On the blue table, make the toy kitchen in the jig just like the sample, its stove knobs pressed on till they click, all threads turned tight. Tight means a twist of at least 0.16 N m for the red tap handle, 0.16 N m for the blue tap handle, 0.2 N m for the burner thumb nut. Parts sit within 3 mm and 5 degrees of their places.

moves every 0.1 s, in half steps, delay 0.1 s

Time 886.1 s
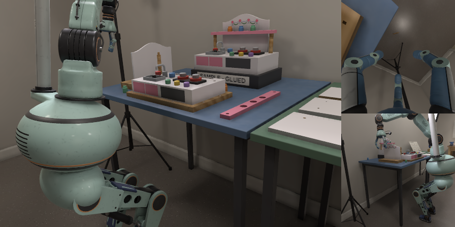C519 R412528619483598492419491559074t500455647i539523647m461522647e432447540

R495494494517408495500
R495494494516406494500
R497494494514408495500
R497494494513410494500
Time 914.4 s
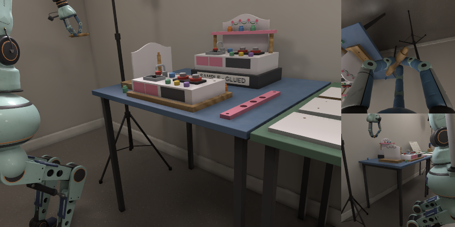C519 R368506636526596507501493600015t500484646i512510647m490510647e335424548

hold
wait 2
B500497499
B500492498
B500487496
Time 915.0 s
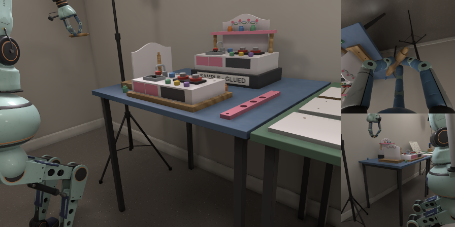C519 R368505635526596507501492600015t500484646i512510647m490510647e335424548

B500483495
B500479494
B501475493
B501472491
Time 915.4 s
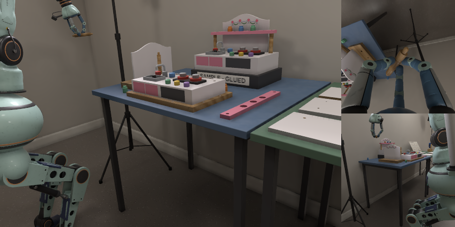C519 R376505631526596507503492600015t500484646i512510647m490510647e341424544

B500469490
B500467490
B500465490
B500463489
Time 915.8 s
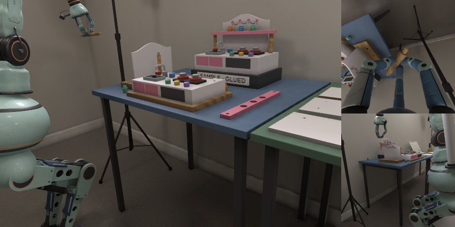C519 R390505623526596506505492600015t500484646i512510647m490510647e353424537

B500463489
B501463489
B501464490
B500464490
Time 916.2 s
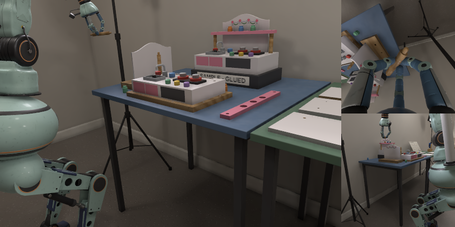C519 R407505612526596505509492599015t500484646i512510647m490510647e367424528

B500466490
B500468490
B500471491
R499500501 B500474492
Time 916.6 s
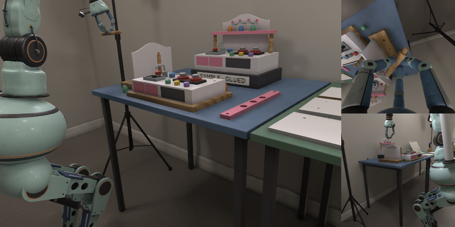C519 R423505602526596504512492599015t500484646i512510647m490510647e380424519

B501477493
B501481494
B500485496
B500490497
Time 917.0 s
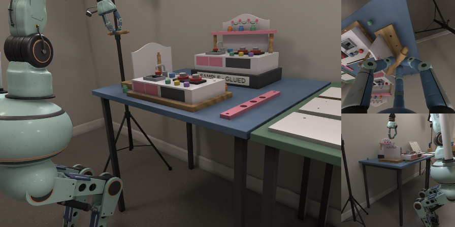C519 R433505595527596504514492599015t500484646i512510647m490510647e389424512

B500494498
hold
B502496499
B505490497
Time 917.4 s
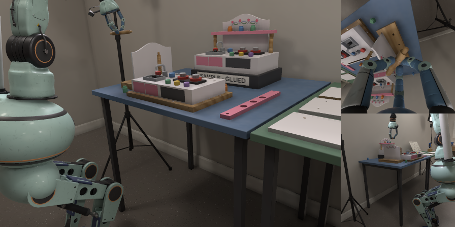C519 R436505593527596504515492599015t500484646i512510647m490510647e391424510

B508484495
B510479493
B512474491
B514470490
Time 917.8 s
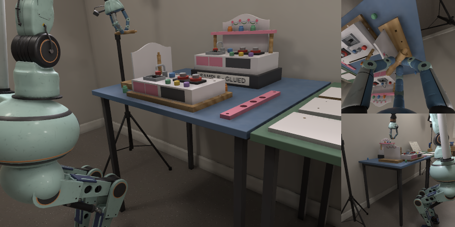C519 R444505591527596503516492598015t500484646i512510647m490510647e398424509

B515467490
B516465489
B517464488
B517465488
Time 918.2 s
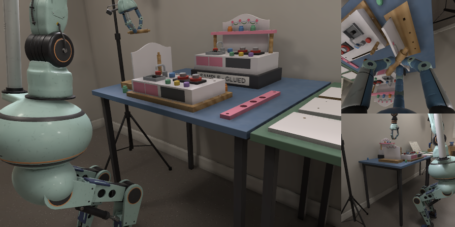C519 R462505585527596502519492598015t500484646i512510647m490510647e414424504

B516466489
B515468490
B514470490
B513474491
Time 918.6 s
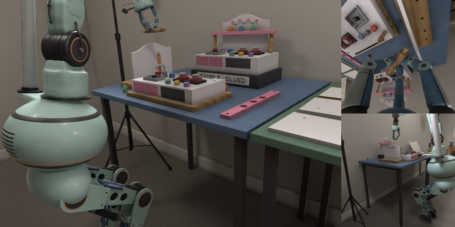C519 R481505578527596501522492597015t500484646i512510647m490510647e430424499

B510478493
B508483495
B505489496
hold
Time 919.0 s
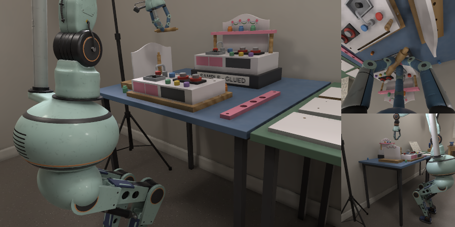C519 R494505573527596501525492597015t500484646i512510647m490510647e441424496

hold
hold
hold
hold
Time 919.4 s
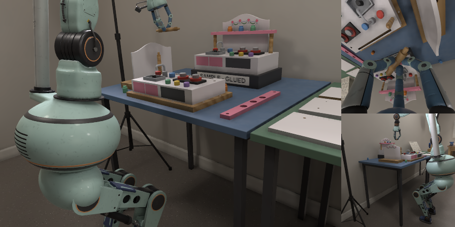C519 R495505572527596501525492597015t500484646i512510647m490510647e442424495

R511506485508506500500
R521512464520514501500
R534518442531524504500
R543524428539530507500
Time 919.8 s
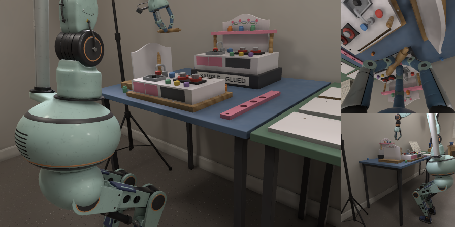C519 R498507569527596506530486594015t500484646i512510647m490510647e440423491

R547528424543532509500
R547528424548534511500
R543526428546534515500
R544526430546534518500
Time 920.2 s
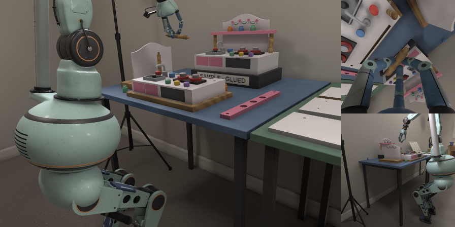C519 R507513554524592531552461576015t500484646i512510647m490510647e431421482

R543524434546532518500
R543524437546530521500
R541524441546530523500
R541524441545528526500
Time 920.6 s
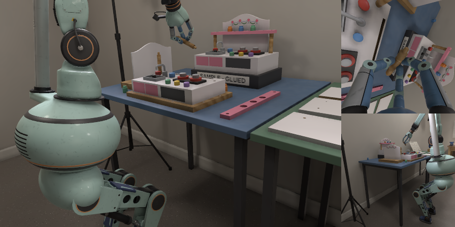C519 R516518539522580555574450544015t500484646i512511647m490510647e431421486

R540524440544526528500
R541524438545524529500
R546526434545522532500
R547528433544518533500
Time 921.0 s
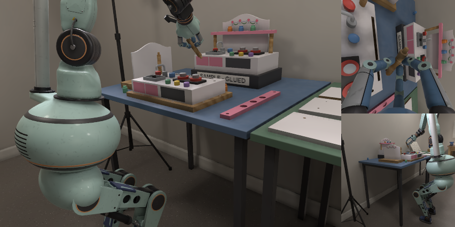C519 R525522526520562576590458510015t500484646i512511647m490510647e449425488

R546530429544514536500
R547532424544514536500
R544530430538510533500
R540528440533508530500
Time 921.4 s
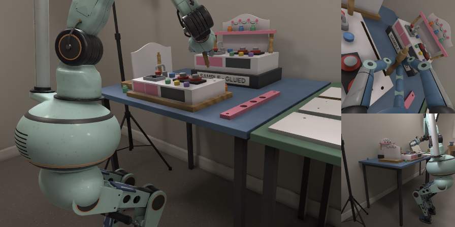C519 R535528511517539591598484488015t500484646i512511647m490510647e476435477

R527524459522504521500
R517522474514502512500
R508520488508502506500
R503516497
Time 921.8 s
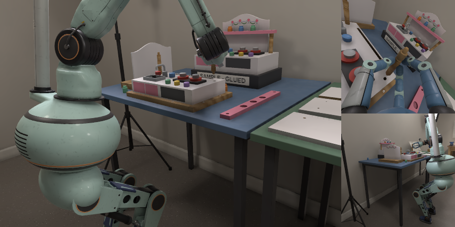C519 R542533501516524596599503483015t500484646i512511647m490510647e490446468

R501510501
R500506503
R499506501
hold
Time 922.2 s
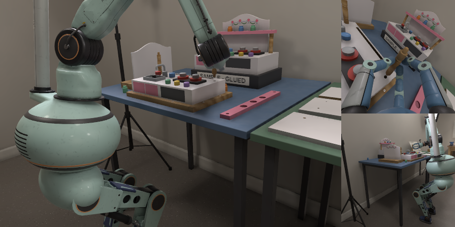C519 R542535500516523596598504483015t500484646i512511647m490510647e492448467

R500502500
hold
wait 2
R500504497
R500508497499500499500
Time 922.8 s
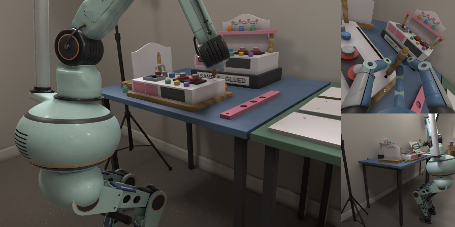C519 R542536500516523596598504483015t500484646i512511647m490510647e492449467

R500510497
R500510500
R500508500
R500506500
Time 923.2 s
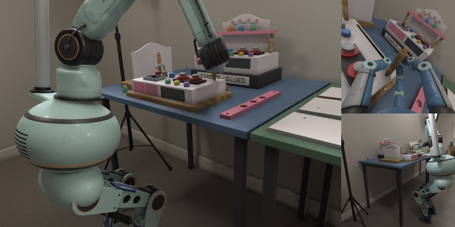C519 R542538500516523596598503483015t500484646i512511647m490510647e493450466

hold
R500504500
hold
R500504500
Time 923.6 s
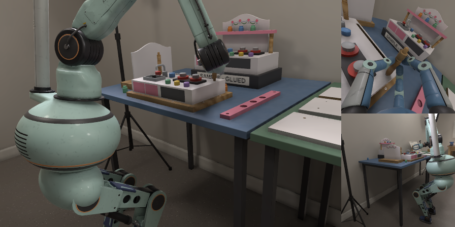C519 R542539500516523596598503483015t500484646i512511647m490510647e494450466

hold
R500504500
R500506500
R500506500
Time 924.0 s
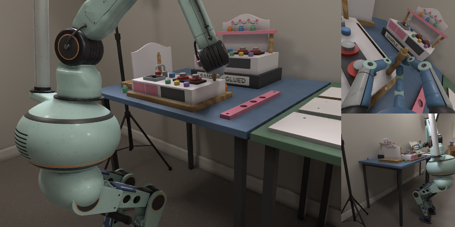C519 R542540500516523596598503483015t500484646i512511647m490510647e494451466

R500506500
R500506500
R500506500
R500504500
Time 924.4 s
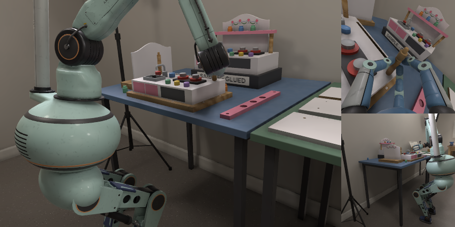C519 R542541500516523596598503483015t500484646i512511647m490510647e495452465

R500504500
R500504500
hold
R500500500
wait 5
Rt500494500i505503500m497500500
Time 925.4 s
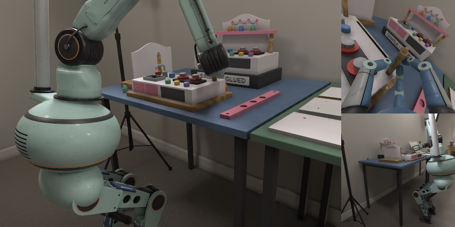C519 R542542500516523596598503483015t500484646i512511647m490510647e495452465

Rt500494498m495503499
Rt500494498i505503499
Rt500493499i505502500m495503500
Rt500488501i503500500m494501501
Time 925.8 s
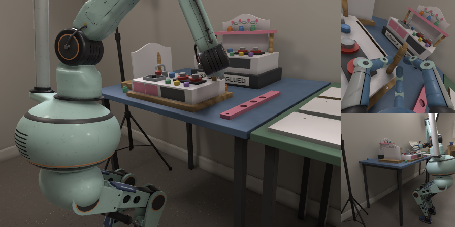C519 R542542500516523596598503483025t500478645i516513647m486512646e495452465

Rt500487502i502499500m495499501
Rt500491502i501498500
hold
Ri501499500
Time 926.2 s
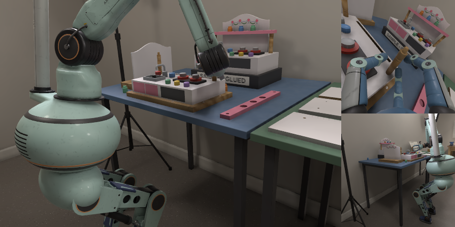C519 R542542500516523596598503483037t500465647i519512647m481512647e495452465

hold
hold
R508492485
R514482471
R517480465
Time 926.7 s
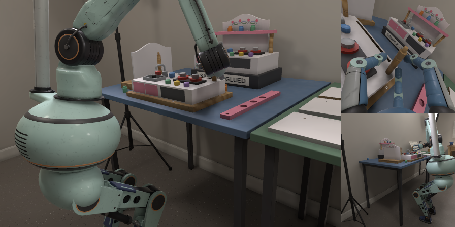C519 R543541499516523596598503483038t500464647i520511647m481512647e495452465

R516482470
R509488481
hold
hold
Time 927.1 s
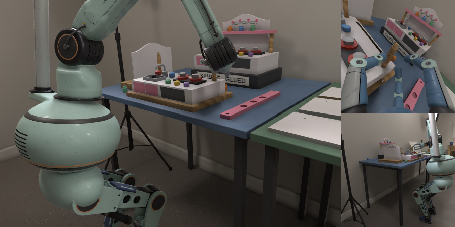C519 R546538492516523596598503483038t500464647i520511647m481512647e494452462

hold
R507506496494500505500t500495500i516509500m484509500
R513510491487502509500t500489500i520512500m479512500
R520516487478504515500m482510500
